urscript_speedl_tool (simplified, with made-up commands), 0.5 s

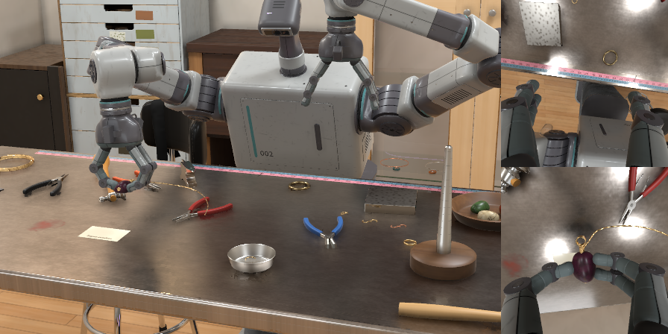R -256 541 1520, 5 99 -11, 94 -9 -33, 23, tips 0 -22 130, 12 18 131, -12 19 131. L 182 430 1745, 0 100 0, -97 0 24, 126, tips 0 75 146, 12 -74 147, -12 -74 147. Camera 617, -1 31 95, 100 3 0

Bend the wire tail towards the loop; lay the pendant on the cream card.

right: speedl(in_tool([-0.080, -0.042, 0.035, 0.00, -0.01, 0.06]), a=5)
right: rq_move(238)
right: set_thumb([0.000, 0.000, 0.000])
right: set_index([0.000, 0.000, 0.000])
right: set_middle([0.000, 0.000, 0.000])
left: speedl(in_tool([-0.001, 0.000, 0.000, 0.00, 0.00, 0.00]), a=5)
left: rq_move(0)
left: set_thumb([0.000, 0.000, 0.000])
left: set_index([0.000, 0.000, 0.000])
left: set_middle([0.000, 0.000, 0.000])
